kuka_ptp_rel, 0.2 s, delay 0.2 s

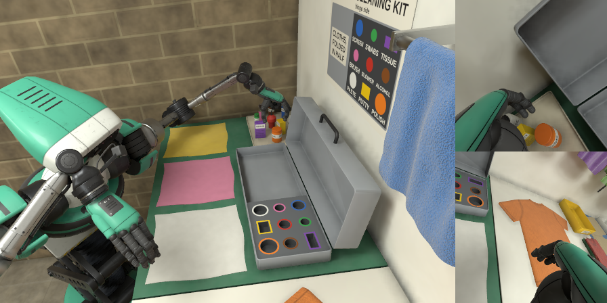R joints 122 40 -58 121 -103 112 -108, 488 -92 173, 0 0 -100, 100 0 0, 96, tips 15 -12 123, 21 106 124, 4 106 125, -13 107 122, -28 104 102. L joints 139 104 -84 93 69 -87 23, 442 655 111, 0 0 -100, -77 -63 0, 62, tips 15 -8 124, 24 -85 125, 6 -86 125, -10 -40 66, -22 -39 60. Torso joints 67. Base. Camera 967 -340 707, -52 66 -55, 82 56 -10

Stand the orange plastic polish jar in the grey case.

L: PTP_REL {A1 -1.22, A2 1.36, A3 -1.72, A4 0.53, A5 0.18, A6 3.44, A7 0.39}
L: GRIP(62.5)
